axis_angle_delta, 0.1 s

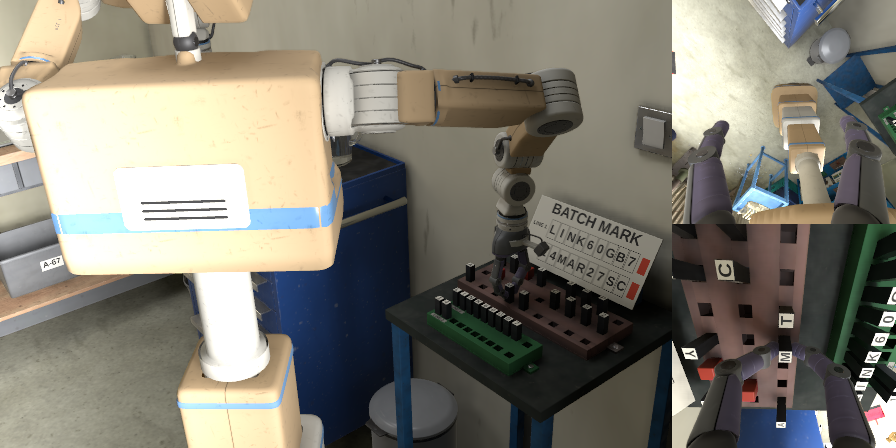R 261 -522 51, 0 0 -100, -64 77 0, 9, tips 0 -12 146, 0 13 147. L 398 98 388, 0 0 -100, 0 -100 0, 126, tips 0 75 146, 0 -74 147. Base. Camera -1059 -342 859, 89 11 -44, 9 -99 -8

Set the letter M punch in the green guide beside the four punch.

right position: 0.0 0.0 0.0; gripper: 0.0; thumb: 0.0 2.1 -1.1; index: 0.0 -3.1 -1.7
left position: 0.0 0.0 0.0; rotation: -0.52 0.85 0.12 0.1
base: 0.0 0.0 0.0
